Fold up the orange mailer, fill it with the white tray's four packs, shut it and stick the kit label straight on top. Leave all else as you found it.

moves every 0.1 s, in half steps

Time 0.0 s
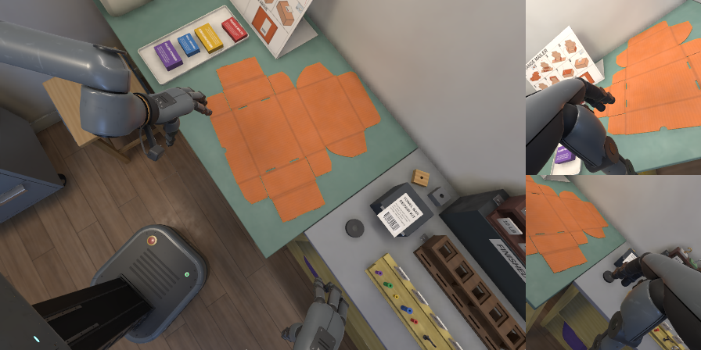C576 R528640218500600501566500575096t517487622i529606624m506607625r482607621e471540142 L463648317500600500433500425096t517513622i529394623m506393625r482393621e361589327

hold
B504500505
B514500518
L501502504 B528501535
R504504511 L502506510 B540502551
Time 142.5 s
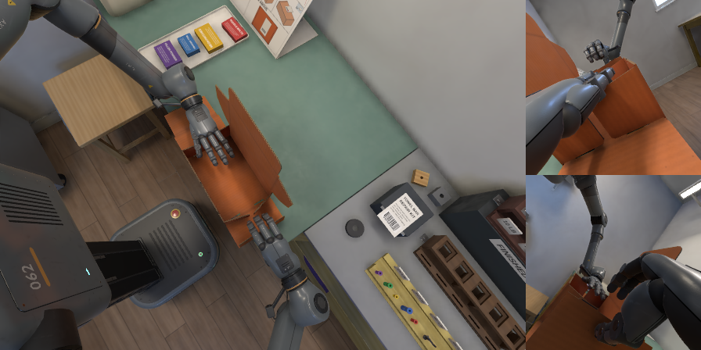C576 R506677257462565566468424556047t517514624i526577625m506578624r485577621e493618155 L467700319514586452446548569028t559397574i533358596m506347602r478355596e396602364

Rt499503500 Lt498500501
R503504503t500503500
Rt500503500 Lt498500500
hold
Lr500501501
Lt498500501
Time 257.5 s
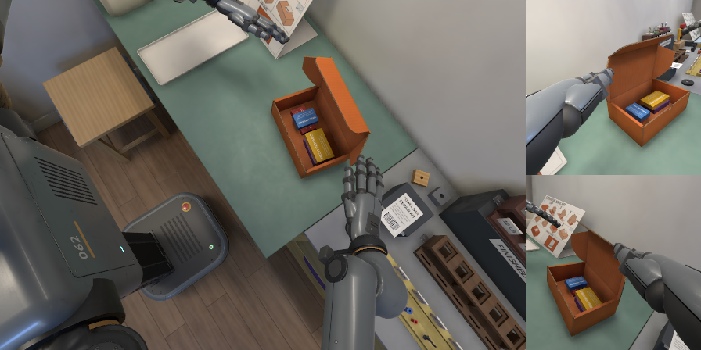C576 R550645275474587541550476583028t557603574i533643596m506653602r478644597e510575163 L499656376516582445401517497029t558397574i533357597m506347601r478356597e392588375

R531520487501494515500 L499500498
R546536492502492516500
R552546498500492517500
R544540503500494513500 L500500500
R527526503500496506500e518520525 L500500500
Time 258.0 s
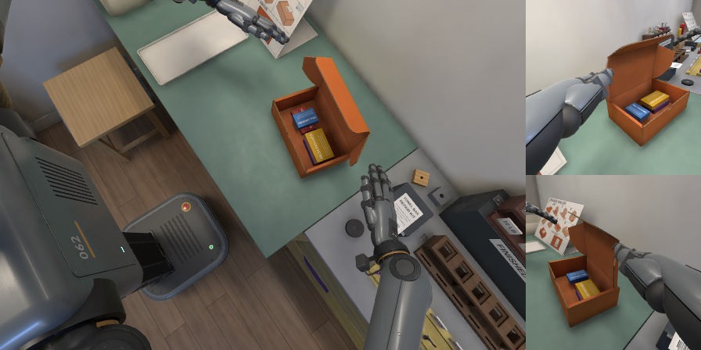C576 R561654273459582540547482586028t557603574i533643596m506653602r478644597e517587170 L499656376516582445401517497029t558397574i533357597m506347601r478356597e392587375

Re509504512
hold
hold
hold
hold
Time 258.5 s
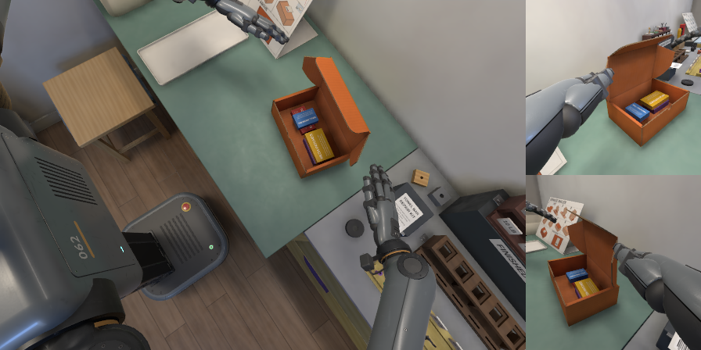C576 R562655273458582539547482587028t557603574i533643596m506653602r478644597e518588171 L499656376516582445401517497029t558397574i533357597m506347601r478356597e392588375

R499504503499504504500 L503504497496496501500
R494506506501508508500 L504506494492492503500
R488510513503516514500 L509512488488490507500
R485516516503522520500 L514516484482486509500
R483520517502524523500 L517518483480482509500
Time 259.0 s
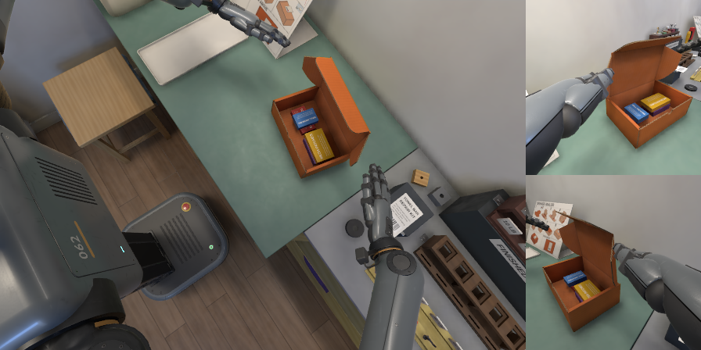C576 R560657276454576545558487581028t557603574i533643596m506653602r478644597e518588171 L501658373517577438401512487029t558397574i533357597m506347601r478356597e393589375

R483520517504526524500e498510494 L517520481481482511500
R481518518504526524500e497510497 L515520482479482512500
R479518518504526524500 L515518482478482510500
R482518519504526524500 L517520481478480510500
R482520519504526524500 L517520481478480510500
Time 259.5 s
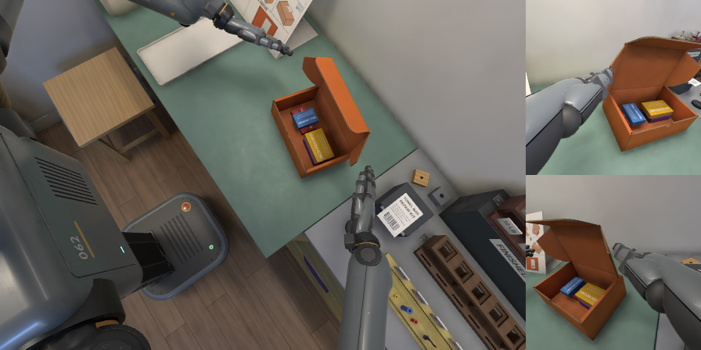C576 R555662281451563560577501563028t557603574i533643596m506653602r478644597e518589171 L505663368521565427405496469029t558397574i533357597m506347601r478356597e396592375

R480520520504526524500 L517520481478482510500
R479518518503526525500 L517518481479482512500
R479518518503526525500 L516518479479482512500
R480518520504526524500 L517520481480482509500
R479520518504526524500 L515520482478480510500
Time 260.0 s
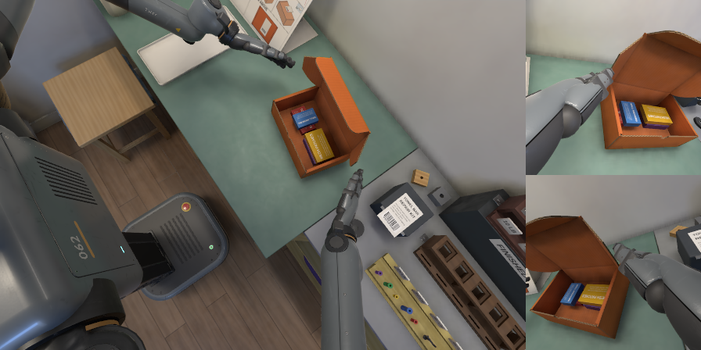C576 R549667287454549574588519543028t557603574i533643596m506653602r478644597e521586176 L510668362528552419413478456029t558397574i533357597m506347601r478356597e399595375

R479520518504526524500e519480540 L514520480478480510500
R479520518503526525500e521480546 L514520480479482512500
R478518521503526525500e518488543 L516518479479482512500
R480520520503526525500e516492543 L516520479478482510500
R480518522504526522500e515492548 L518522479480482509500
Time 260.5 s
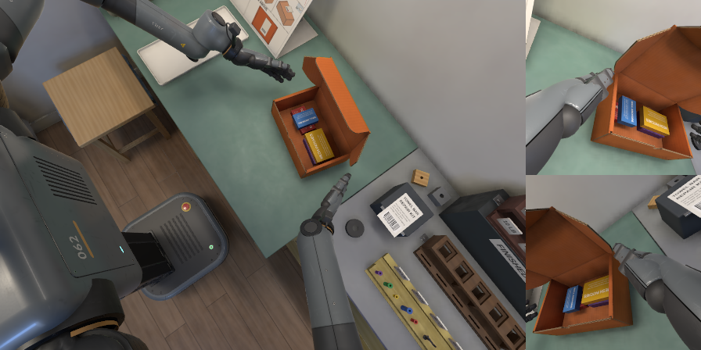C576 R544672293464537586589540521028t557603574i533643596m506653602r478644597e526582187 L515673356538537416425459448029t558397574i533357597m506347601r478356597e402599374

R483518530502522518500e516496556 L523520475484484508500
R487520534501516515500e515504554 L526518471489490506500
R493518534501508508500e512510545 L525516474495494504500
R496514529501504504500e508506540 L520512480
R496508518e504502522 L512508485
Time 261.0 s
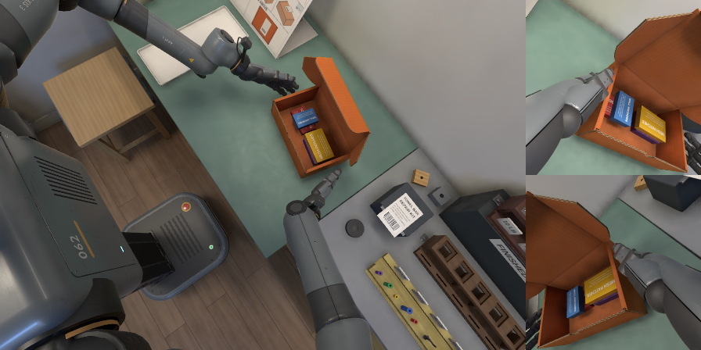C576 R541677302472531591586550510028t557603574i533643596m506653601r478644597e530583200 L521678350544532416432450446029t558397574i533357597m506347601r478356597e407604373

R497500514 L507500489
R495498515 L505498485
R492500518 L506500481
R493498515 L507498485
R495500510 L504500488
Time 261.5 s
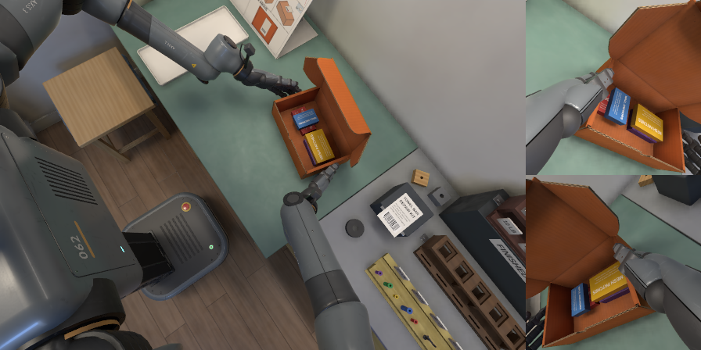C576 R539677306472531591586550510029t557603574i533644596m506653601r478644597e530583204 L523678346544532416433450445029t558397574i533356595m506347601r478356597e407605372

R495500504500498500500i500499500 L497500491497498499500i500501501
R490500497500494500500 L487500488497496499500i500502502
R485500493500490500500 L477500483500494500500
R480500490500488500500i500499501 L468500477500492500500m500501502
R477500489500488500500i500500499 L463500473500492500500i500504504
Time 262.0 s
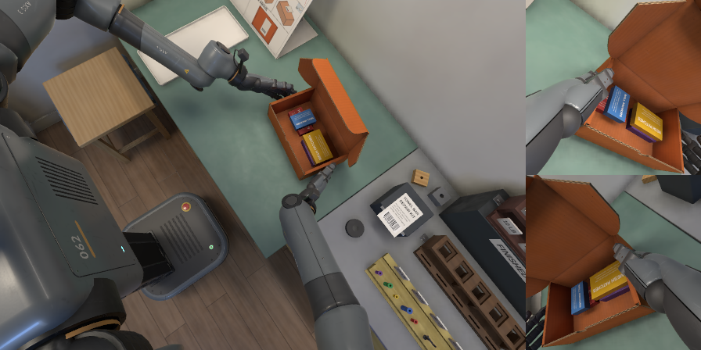C576 R537677305468532589586549514028t557603574i533643596m506653602r478644597e530583202 L519678343549532419436450441030t558397574i534355594m506347601r478356597e400609372

R476498487501486502500i500499501 L462500471500490500500m500501501
R474498488501486502500i500500499 L462500471497490499500i499504505
R474500488500486500500i500499500 L462500471497490499500
R477500489500486500500i500500499 L462500471499492498500
R478500491501486502500i500499500 L465500474499492498500i499504505
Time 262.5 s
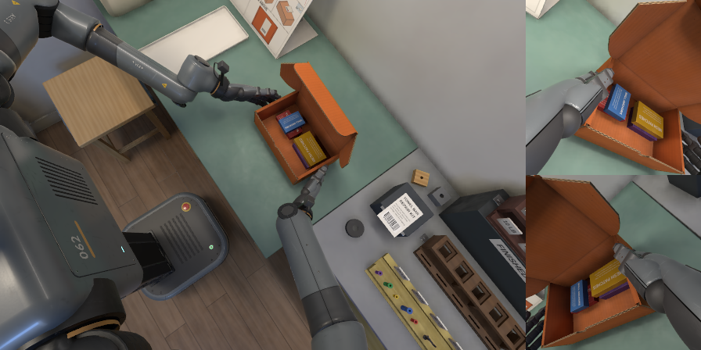C576 R531677301458532585584549522028t557603574i533643596m506653602r478644597e529583197 L509678337558532425443451435029t558397574i534356595m506348602r478356597e383619368

R483500493501488502500i500500497 L474500480498494501500i499505505
R487500494i500500498 L483500487498496501500i499505505m500499500
R500500487i500501496 L484500504
R513498478502496499500i500501496 L482498519499502498500i499504504
R528496464501494496500i500498502 L475496537503506497500i500500501
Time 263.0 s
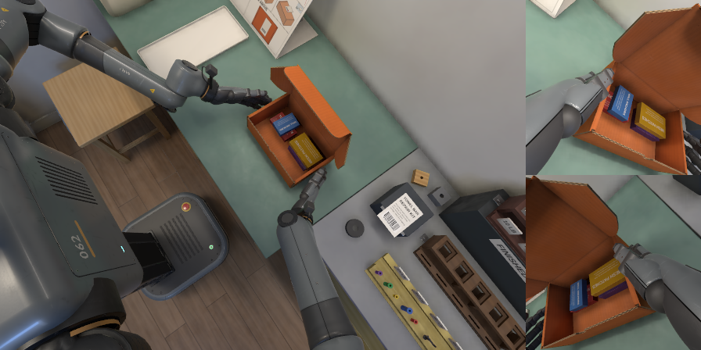C576 R530677297454532583583549527029t557603574i534645592m506653601r478644597e528585192 L503678337561532427446450432027t558397574i533361600m506347601r478356597e376621366

R535494455499492492500i500497505 L472492546508510497500i500497498
R536486464502486487500i500498505 L480486545513514495500i500496496
R534482475501480480500i500499503 L489482540519518493500
R530480483500478477500 L493480534523522492500
R528478488499478475500 L496478531524524491500
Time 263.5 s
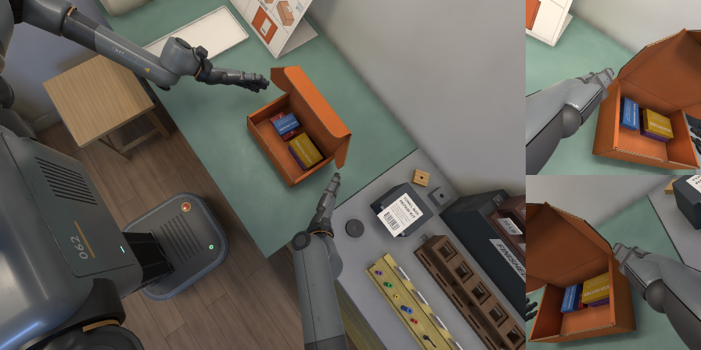C576 R539673289447539575584537540028t557603574i533642596m506653601r478644597e522588178 L498674348552539424433463435029t558397574i533357597m506347602r478356597e375609370

R528478488499478475500e472546453 L496478531525524493500e509478507
R527478486499478475500e469554456 L496476531523522494500e513454512
R529476485499476475500e473548465 L494480530523522494500
R529476485499476475500 L496476531524524491500
R528474488501478474500 L496480531523524492500
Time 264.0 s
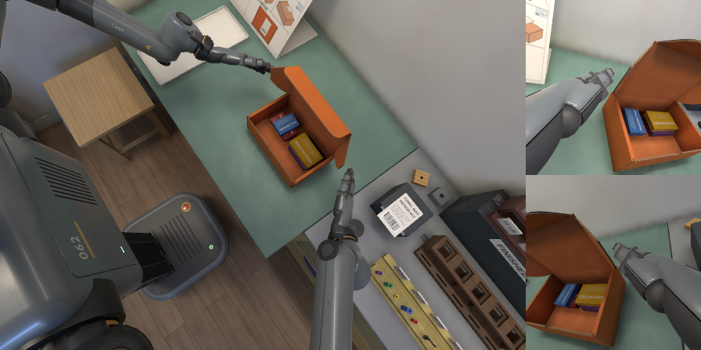C576 R546668284443554562580517558028t557603574i533642597m506653601r478644597e516600168 L497668356539554425418484446029t558397574i533357596m506347602r478356597e379598373

R526474490501478474500 L496478531523522492500
R526476490499476475500 L496478529524522491500
R528476488499476475500 L496478529524524491500
R527476486501476474500 L498476529524524491500
R525478487500476477500 L498476529525524493500
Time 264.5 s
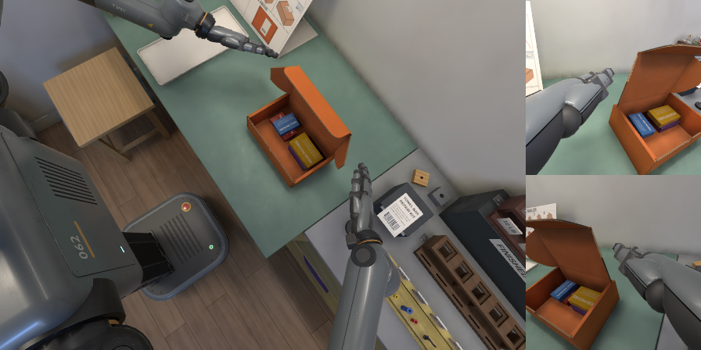C576 R554662280446568550566498575028t557603574i533642597m506653601r478644597e515603168 L495662365528567432407502464029t558397574i533357596m506347602r478356597e381593373

R526478489500478477500 L496478529523522494500
R526476489499478475500 L496478529523522492500
R523478487499478475500 L497478527523522492500
R521480488500480477500 L498480524521520493500
R518484491500484483500 L498484518515516495500
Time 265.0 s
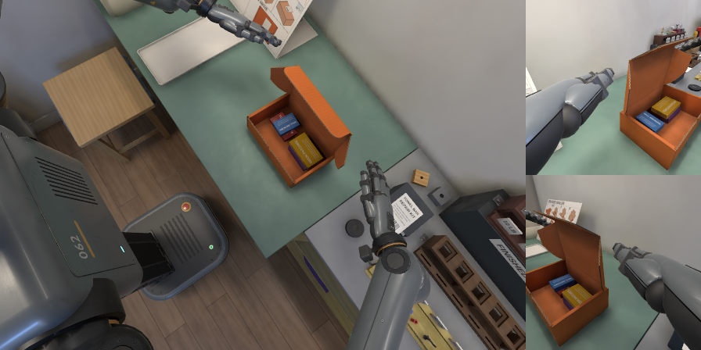C576 R561656276454579539547485587028t557603574i533642597m506653601r478644597e516604170 L494657373520580443402515486029t558397574i533357596m506347602r478356597e383590374

R512490493498490490500 L498490511509510497500
L500496506506504498500
R500498500
R500500500500500500500
R500500500
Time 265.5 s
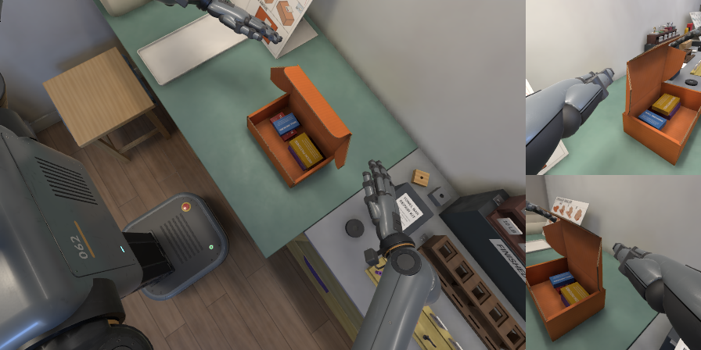C576 R563655275456582537543483589028t558603574i533642597m506653601r478644597e516604171 L494656375519582446402517492029t558397574i533357596m506347602r478356597e384590374

Rt501500500 L499500498
Rt511492504i499496505m500498502
Rt523467520i499489512m500488511r501495505
Rt514438538i497474521m500474518r502484514
Rt480415545i497473519m500466517r502478517
Rt445417531i498481512m500470512r502477515
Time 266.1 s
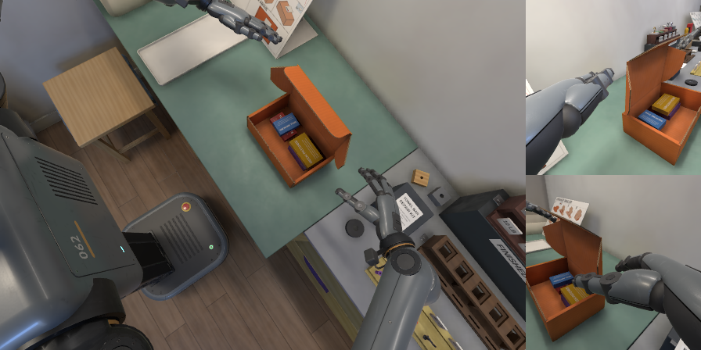C576 R562655275456582537543483589071t566531618i530616619m506622621r480625613e516604171 L494656374519582446402517491029t558397574i533357596m506347602r478356597e384590374

Rt445442512i499487507m500480506r502483509
Rt468468499m500490503r501485506
Rt487487497m500495501
Rt493495498
hold
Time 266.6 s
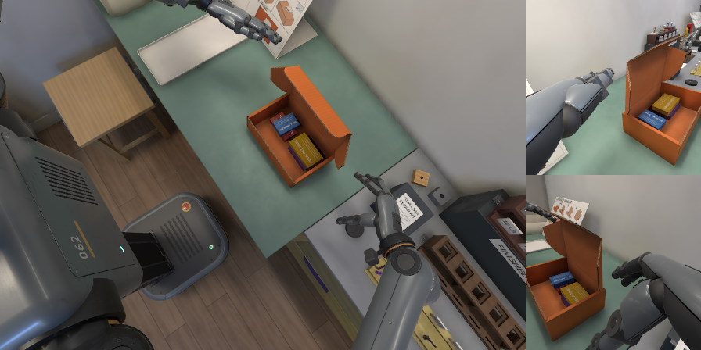C576 R563655275456582537543483589096t518487622i529606623m506607625r482607621e516604171 L494656374519582446402517491029t558397574i533357596m506347602r478356597e384590374

Lm500499498
Lt511508504i499505505m500501500
Lt523532520i498515515m500509508r501505506
Lt514562538i497523520m500523516r502515514
Lt480585545i497530521m500537518r502523517
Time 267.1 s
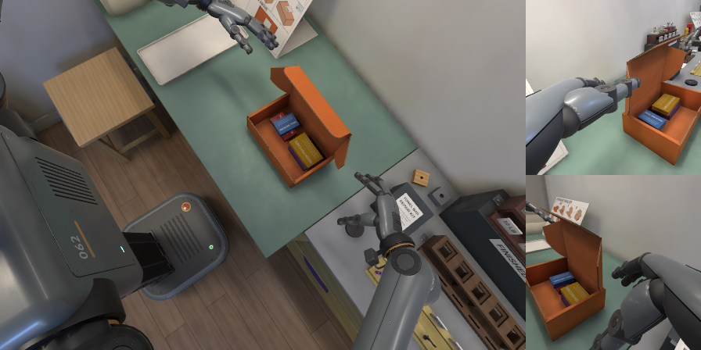C576 R563655275456582537543483589096t517487622i529606623m506607625r482607621e516604171 L494656374519582446402517491053t579439602i531375613m506364617r479366607e384590374

Lt445583531m500535512r503529517
Lt449558512i498514507m500521504r502521510
Lt465531498r501514506
Lt485513497
Lt492505498
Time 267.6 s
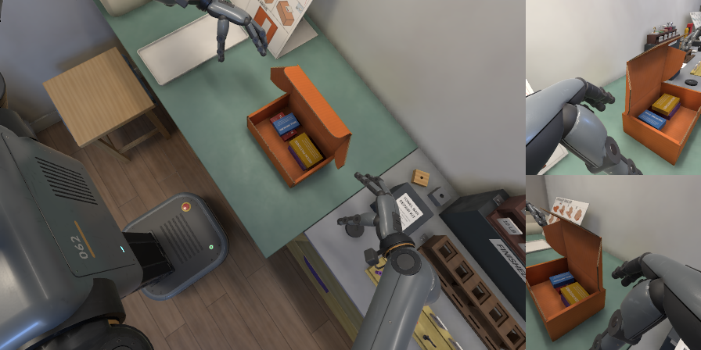C576 R563655275456582537543483589096t517487622i529606623m506607625r482607621e516604171 L494656374519582446402517491096t520512622i529394623m506393625r482393621e384590374

hold
hold
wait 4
R503500503t500509502i499491502m500495500r501494500 L505498502500502500500t500489502i500505502m500505500r500505500
R507498508t500514502i499485502m500489500r501489500 L511498502t500484502i499510502m500511500r501510500
R512498517500498500500t500514502i499485501m500488500r501487500 L523498504t500490501i499511501m500512500r501511500
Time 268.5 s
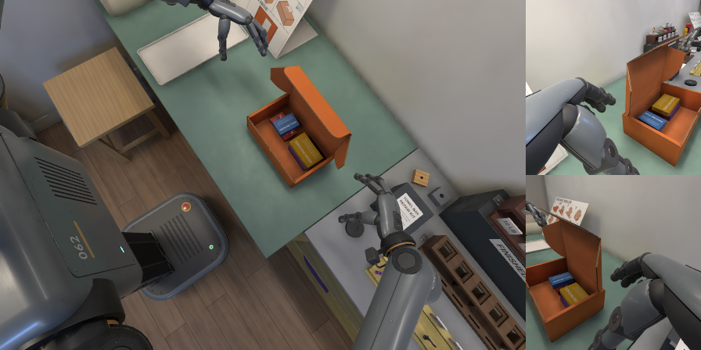C576 R563655276456582537543483589090t517493623i528598625m506602625r483601621e517604172 L495656375519582446402517492089t517504624i529399625m506398625r483399621e385590374

R517498524i500495500m500488500r501489500 L530498506t500495500i499511500m500512500r501511500
R521498529i500498499m500495500r501494500 L535498509500502500500t500497500i500503499m500505500r500504500
R521498529500498500500i500499500m500496500r500496500 L537498508i500503500m500505500r500504500
R520498527t500499500i500494500m500497500e517504534 L537498508500502500500t500495500i500501500m500501500r500503500
R522496526501498497500t500496499i500499500m500498500r500499500 L535498509500502500500t500487500i500506501m500503500
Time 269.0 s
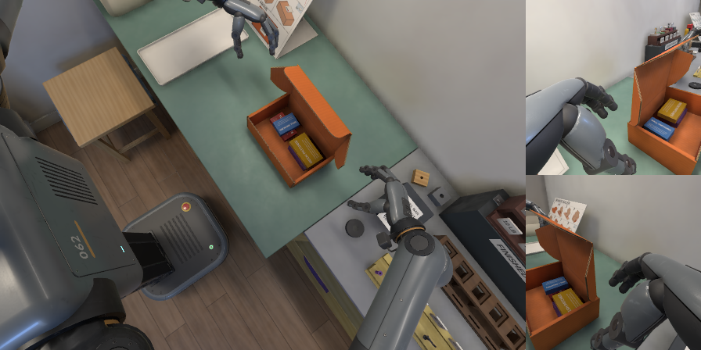C576 R569655283455582536541483590071t517502625i527589625m506590625r484590621e521607180 L505655377518582445402517494071t517496624i528409625m506409625r483409621e394593375

R523496528t500500499 L537496508502502499500t500498500i500501500m500501500
R521498529t500499499 L536496506502502499500t500503500
R520498527500498500500t500502499 L536498506500502500500i500499499
R520496527t500505500i500496500m500498500r500497500 L536498506500502500500t500498500i500501500m500503500r500502500
R517496530t500518500i499489500m500494499r500495500 L535498502i500504500m500505500r500504500
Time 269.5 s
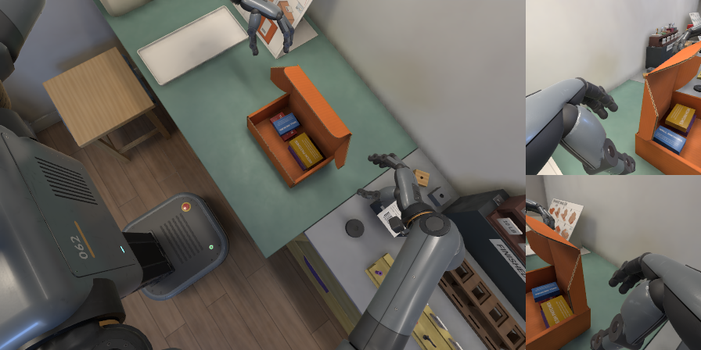C576 R575654291455582536539482590069t517503624i527588625m506589625r484589621e525609191 L515655379516582445402517496067t517495624i527411625m506411625r484411621e405596374

R510498533t500503500i500496500m500495500 L535498496500502500500i500505500m500505500
R494498536499498498500t500501500i500499500m500499500r500497500 L536498481t500492500i500506500m500502500r500503500
R481498541t500497500m500499501 L535498466t499500500i500501500m500501500
R472500546500500500500m500499500 L533498456t500493500i500504500m500503500
R466498546e502500510 L532500452t500503500i500499500m500501500
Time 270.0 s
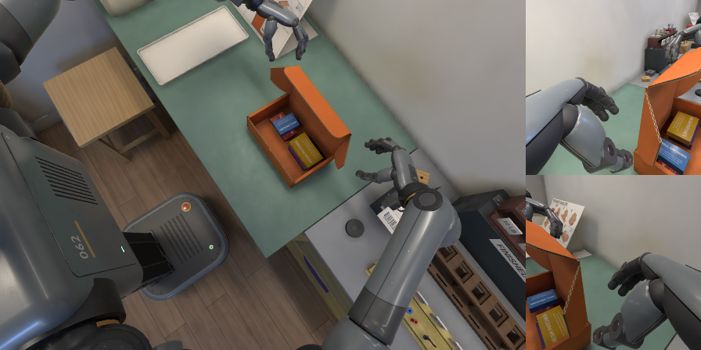C576 R572654302455582535538483591059t517509624i527584625m506585625r484584621e526610198 L524654372516582445401517497056t517488624i527416625m506416625r484415621e413597373

R465500545e503494509 L528500454
R468500541 L527500456m500499500
R470500534 L522500460501500497500
R472500529501500497500 L519500463
R475500524 L514500467
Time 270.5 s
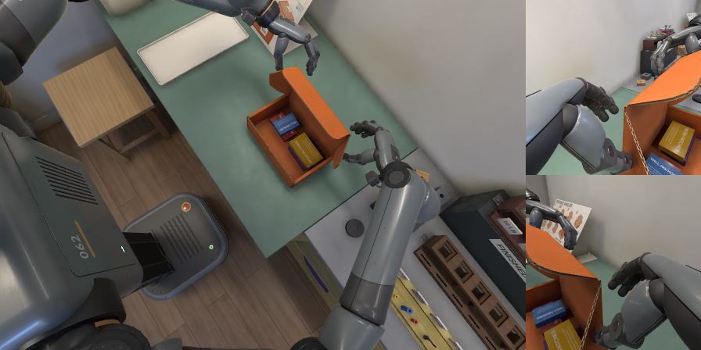C576 R564654312455582535538482591058t516509624i527584625m506584625r484584621e527610200 L531654361516582445402518497059t516491624i527416625m506416625r484415621e416597372

R477500519502500499500 L511498473501500497500
R484500514t501501499 L507500478
R488500509502500499500 L505500483
R490502502503500497500 L498502488501500497500t502497500
R487504494502502495500t502503500 L489504487502500495500
